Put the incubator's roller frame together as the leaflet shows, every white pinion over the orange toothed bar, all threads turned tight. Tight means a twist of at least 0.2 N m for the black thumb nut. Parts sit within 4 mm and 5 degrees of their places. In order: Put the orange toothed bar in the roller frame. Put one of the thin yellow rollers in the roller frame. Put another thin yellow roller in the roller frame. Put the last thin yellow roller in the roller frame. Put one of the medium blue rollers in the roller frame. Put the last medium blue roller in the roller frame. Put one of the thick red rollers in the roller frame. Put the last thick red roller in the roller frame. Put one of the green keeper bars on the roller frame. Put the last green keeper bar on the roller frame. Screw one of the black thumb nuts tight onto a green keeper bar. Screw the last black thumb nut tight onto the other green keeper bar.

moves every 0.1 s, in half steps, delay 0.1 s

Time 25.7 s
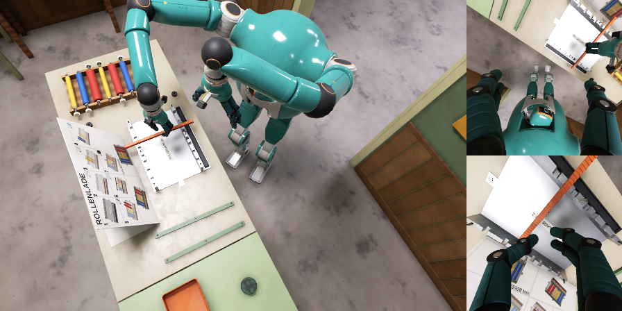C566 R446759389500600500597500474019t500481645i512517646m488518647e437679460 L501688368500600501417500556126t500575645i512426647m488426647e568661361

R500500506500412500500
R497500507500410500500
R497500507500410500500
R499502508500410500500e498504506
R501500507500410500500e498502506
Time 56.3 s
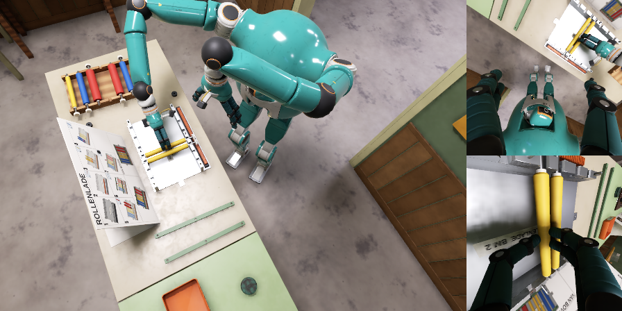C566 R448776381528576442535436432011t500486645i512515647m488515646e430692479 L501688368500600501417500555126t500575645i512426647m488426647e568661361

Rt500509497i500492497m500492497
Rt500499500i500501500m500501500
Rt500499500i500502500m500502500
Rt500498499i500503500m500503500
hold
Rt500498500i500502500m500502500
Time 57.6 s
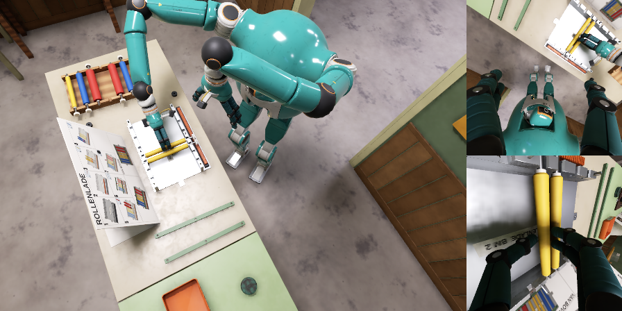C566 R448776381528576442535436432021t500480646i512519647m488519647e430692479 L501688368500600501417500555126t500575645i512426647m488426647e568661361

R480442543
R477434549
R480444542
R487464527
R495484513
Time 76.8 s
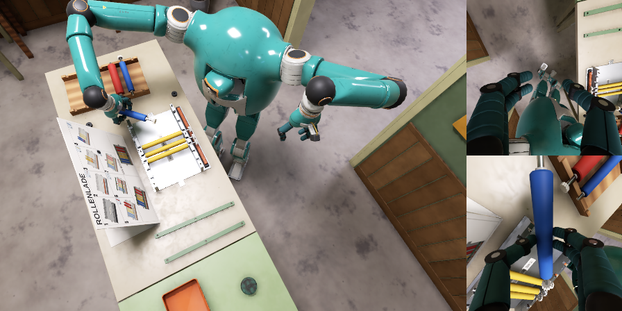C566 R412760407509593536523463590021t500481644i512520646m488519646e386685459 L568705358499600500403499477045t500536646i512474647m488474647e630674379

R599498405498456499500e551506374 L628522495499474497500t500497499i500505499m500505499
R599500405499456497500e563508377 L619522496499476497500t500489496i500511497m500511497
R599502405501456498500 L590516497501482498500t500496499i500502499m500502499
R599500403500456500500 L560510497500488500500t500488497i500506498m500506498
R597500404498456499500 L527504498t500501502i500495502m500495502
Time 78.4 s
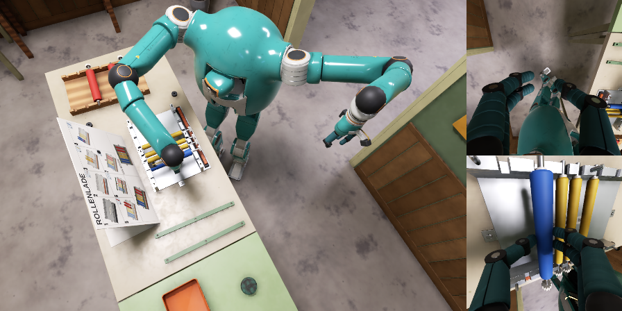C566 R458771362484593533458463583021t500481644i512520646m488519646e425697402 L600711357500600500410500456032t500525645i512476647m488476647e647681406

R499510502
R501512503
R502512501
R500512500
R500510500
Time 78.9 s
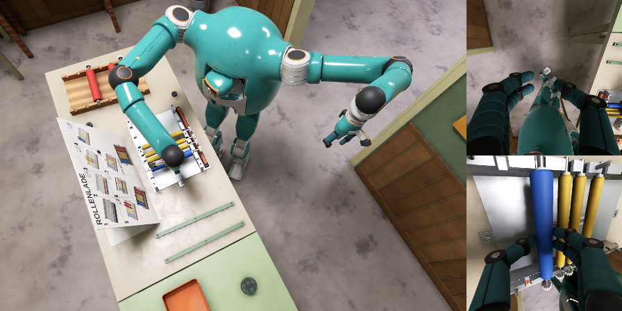C566 R458774363484593533458463583021t500481644i512520646m488519646e425699402 L600711357500600500410500456032t500525645i512476647m488476647e647681406

R500510500
R500510500
hold
hold
hold
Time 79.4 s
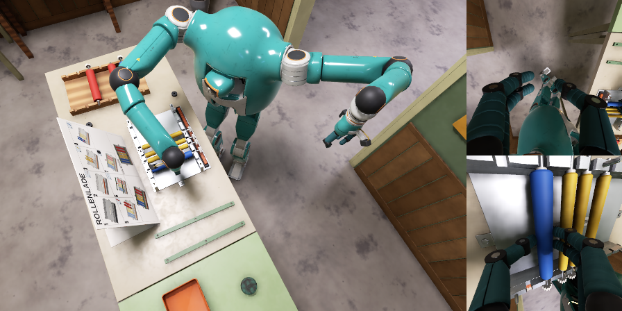C566 R458776363484593533458463583022t500481644i512520646m488520646e425700402 L600711357500600500410500456032t500525645i512476647m488476647e647681406

Rt500511496i500490497m500490497
Rt500502500i500498500m500498500
Rt500499500i500501500m500501500
Rt500498500i500502500m500502500
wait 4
R503480493
R506460485
R511440479t500499500m500501500
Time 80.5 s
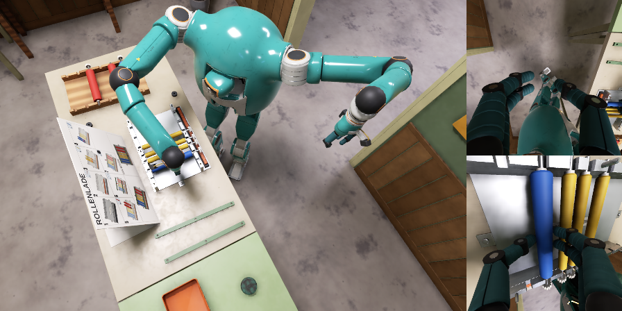C566 R458775362484593533458463583027t500478645i512522646m488522647e426699402 L600711357500600500410500456032t500525645i512476647m488476647e647682406

R514434478i500501500
R511442479t500498500
R508464486m500501500
R503482493t500499501
Ri500501500
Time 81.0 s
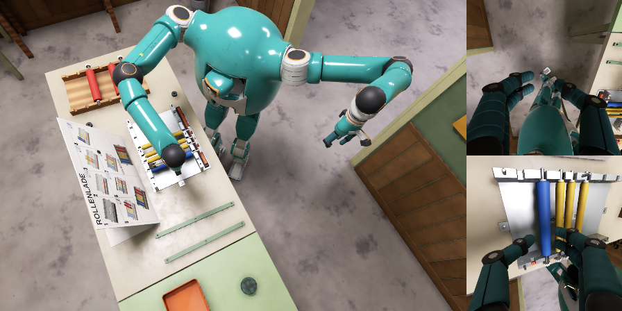C566 R460760357484593533458463583029t500476645i512523646m488523647e430693400 L600711357500600500410500456032t500525645i512476647m488476647e647681406

hold
hold
hold
B501503496
B503509488
B505516480
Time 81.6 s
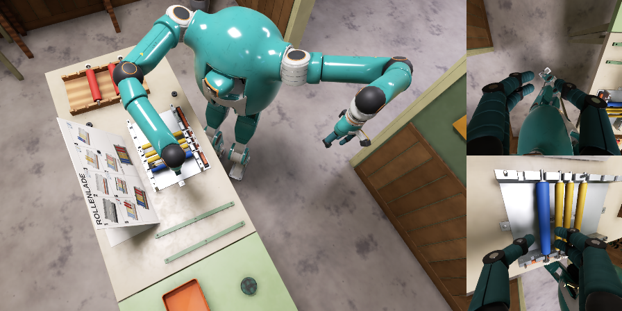C566 R460760357485593533459463583030t500476646i512524646m488523647e431693400 L599711356500600500410500457032t500525645i512476647m488476647e647681406

B506522473
B508527466
B510530461
B511533458
B511534456
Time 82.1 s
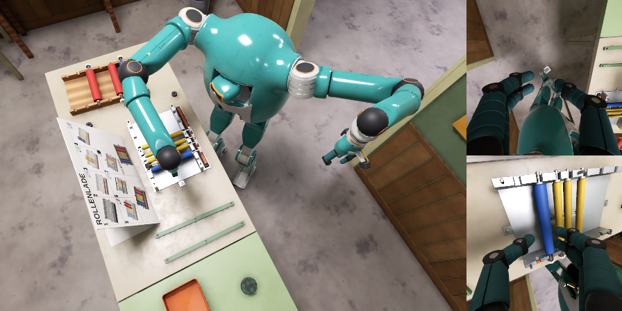C566 R459760356488593535469463588030t500476646i512524646m488523647e434693402 L597711338500600500405500468032t500525645i512476647m488476647e650681384

B511535455
B511534456
B510532460
L497500501 B509528464
B507523470
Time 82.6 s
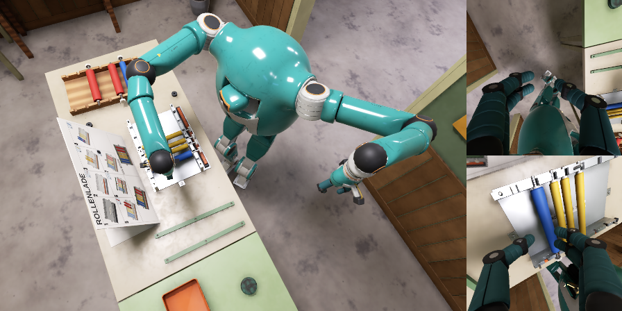C566 R457760353494593536483463591030t500476646i512524646m488523647e440693404 L591711314500600500401500483032t500525645i512476647m488476647e650681351

B506518477
B504512485
B502505493
hold
hold
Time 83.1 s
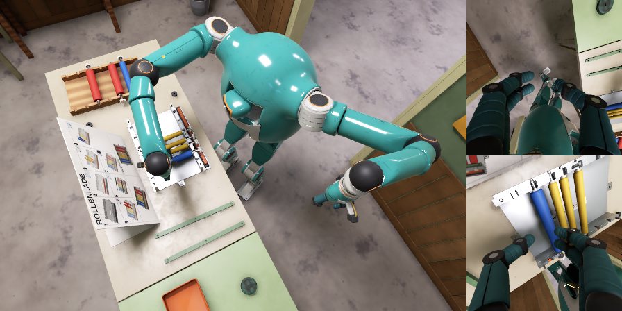C566 R456760353496593537489463592030t500476646i512524646m488523647e443693404 L587711305500600501401500490032t500525645i512476647m488476647e647681336

hold
hold
hold
hold
hold
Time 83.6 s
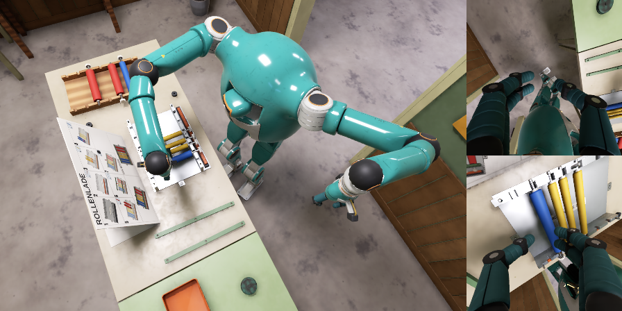C566 R456760353496593537489463592030t500476646i512524646m488523647e442693404 L587711305500600500401500489032t500525645i512476647m488476647e647681336

R483500521500490500500t500499500i500501500m500501500
R464500544500478500500
R443500569500466500500
R429500587500456500500
R420500597501452498500
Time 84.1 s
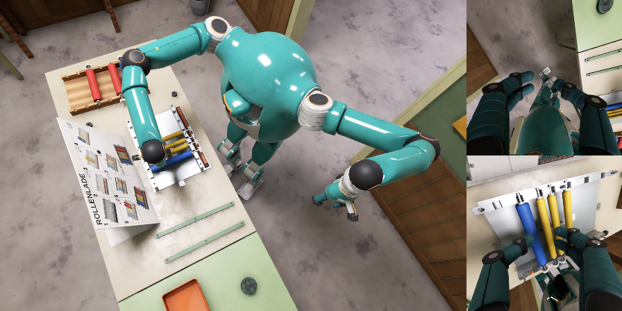C566 R446760364489593535472463589032t500475646i512524646m488524647e436691412 L587711305500600500401500489032t500525645i512476647m488476647e648681336

R419500600503450499500
R419502600502450501500
R421500601500450500500
R423500602501450498500e473482625
R427500606503450499500e486480633
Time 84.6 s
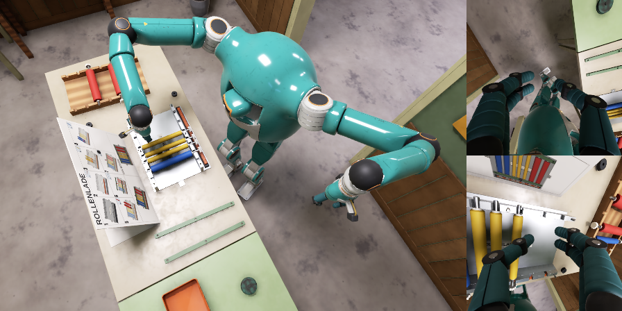C566 R424760391474593526435463566032t500475646i512524646m488524647e422687442 L587711305500600500401500489032t500525645i512476647m488476647e648681336

R438500613502448501500
R449500617500448500500
R463502623500448500500
R477500627500450500500
R485500628500450500500
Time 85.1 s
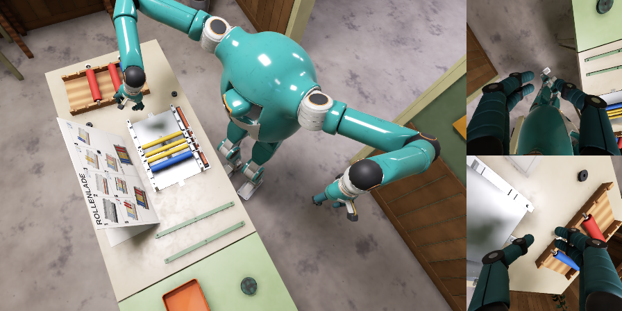C566 R410760422464593512412462528032t500475646i512524646m488524647e423684482 L587711305500600500401500489032t500525645i512476647m488476647e648681336

R486500631500450500500
R486500631500450500500
R485500628500450500500e633500632
R484502626500450500500e639504608
R483506619500452500500e629504580
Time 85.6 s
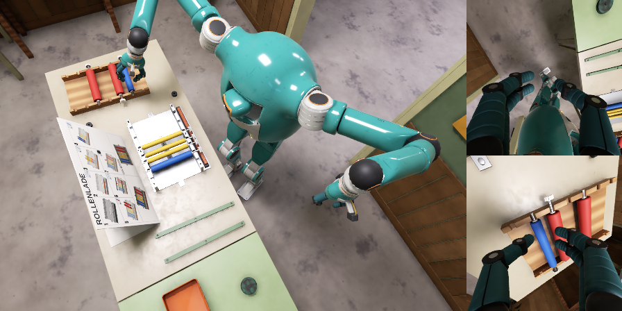C566 R406760456462593495409462485032t500475646i512524646m488524647e450682523 L587711306500600500401500489032t500525645i512476647m488476647e648681336

R480526589500464500500
R476542553500476500500
R478548521502488501500
R483540504
R492522499
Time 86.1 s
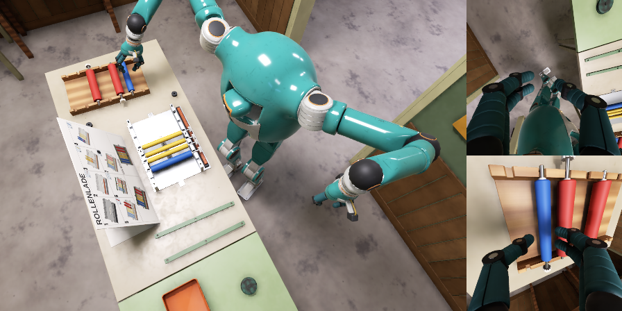C566 R401768473465592486415462464032t500475646i512524646m488524647e467683532 L587711305500600500401500489032t500525645i512476647m488476647e648681336

hold
hold
hold
R492518494
R486536492
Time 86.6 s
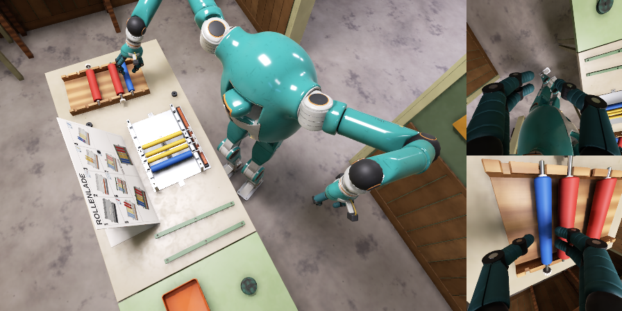C566 R400770472464592486415462464032t500475646i512524646m488524647e465682531 L587711305500600500401500489032t500525645i512476647m488476647e648681336

R483540493
R487532495e476508490
R494518498
hold
hold
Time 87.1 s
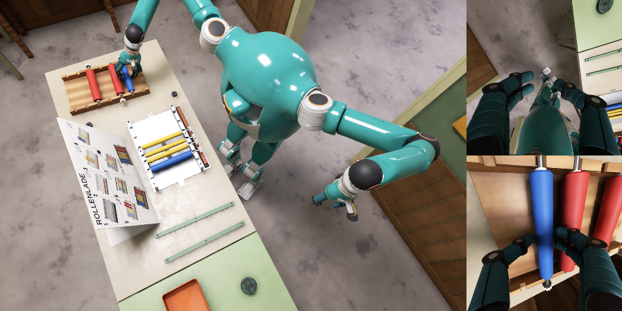C566 R397778471464592486415462464032t500475646i512524646m488524647e458684528 L587711305500600500401500489032t500525645i512476647m488476647e647682336

hold
Rt500505500i500496500m500495500
Rt500506500i500495500
Rt500506500m500495500
Rt500506500i500495500m500499500
Rt500508497i500495498m500493498
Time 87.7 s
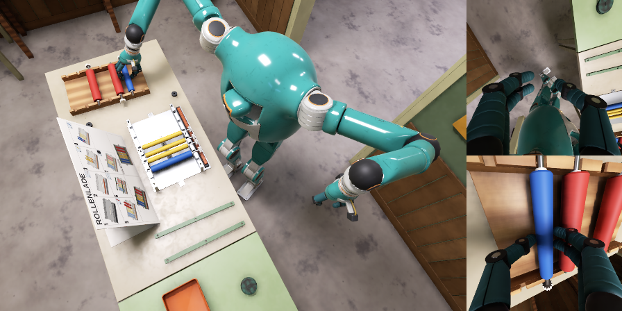C566 R397778471464592486415462464025t500479646i512521647m488521647e458684528 L587711305500600500401500489032t500525645i512476647m488476647e647681336

Rt500515493i500489496m500487495
Rt500521490i500483494m500481493
hold
Ri500483494
Rt500520491
hold
R500494500
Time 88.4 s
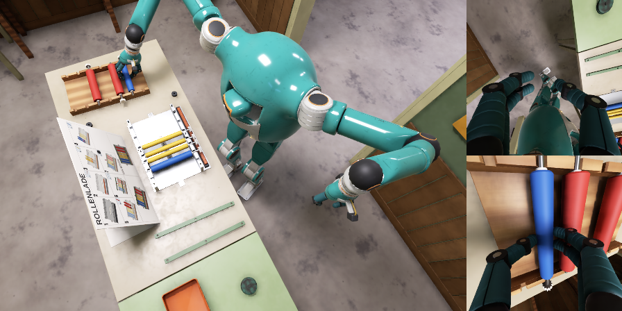C566 R397778471464592486415462464021t500481645i512520646m488520647e458684528 L587711305500600500401500489032t500525645i512476647m488476647e647681336

R509474504
R520448504
R528420490
R529410467e532500516
R516438424e472504488
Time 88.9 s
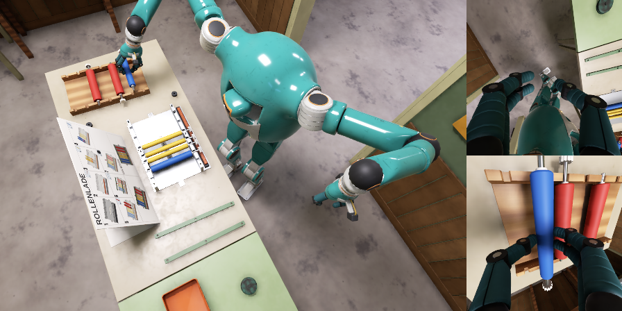C566 R401765470464592486415462464021t500481645i512520646m488520647e465682531 L587711306500600500401500489032t500525645i512476647m488476647e647681336

R498476386e413502453
R493494367500504500500
R504502365502512501500
R525498372502524505500
R545498378503534508500
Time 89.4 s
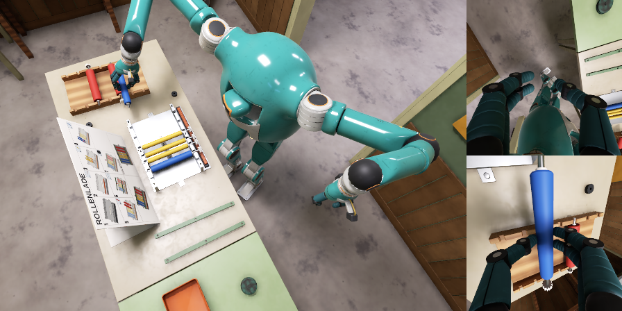C566 R403760439463592489413462469021t500482645i512520646m488520647e445683517 L586711305500600500401500489032t500525645i512476647m488476647e647682336

R562498383502544510500e402502342
R573500388502552512500e420500313
R579500390504556512500e442500296
R581502391504556510500e470508288
R581498389504556510500e499512296
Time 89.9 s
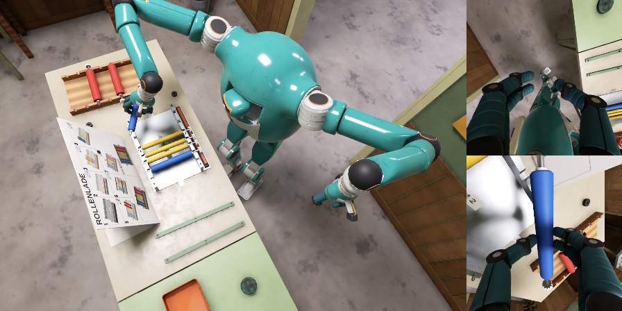C566 R421760408455589510412454507021t500481645i512520646m488520647e421683473 L587711305500600500401500489032t500525645i512476647m488476647e647681336

R581500391504556510500e525516307
R581500391502556512500e552502320
R581500389502556512500e577486333
R581500391504554510500e595482347
R579500390502554510500e605494364
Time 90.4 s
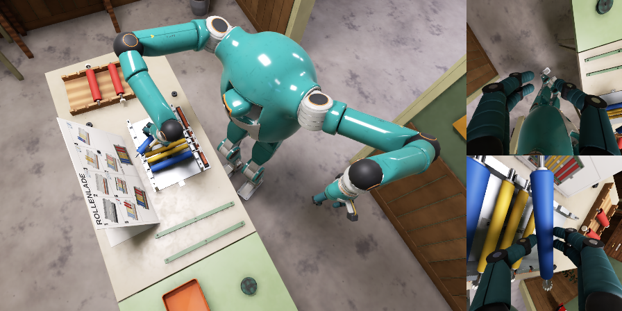C566 R443759379459583537432445548021t500482645i512520646m488520647e430684423 L587711305500600500401500489032t500525645i512476647m488476647e647681336

R574504396502552510500e610508383
R567502402500548511500e608522402
R553522425499536508500e585544427
R536548450500524504500e559560451
R515554474499514502500e533552473
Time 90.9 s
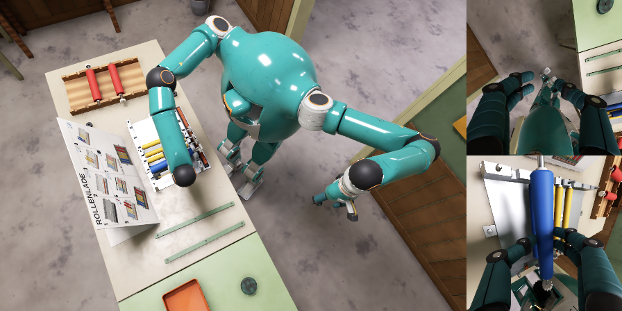C566 R461763356471579554461439569021t500482645i512520646m488520647e458689393 L587711305500600500401500489032t500525645i512476647m488476647e647681336

R504548491
R498530499
R498512499
R500502500
hold
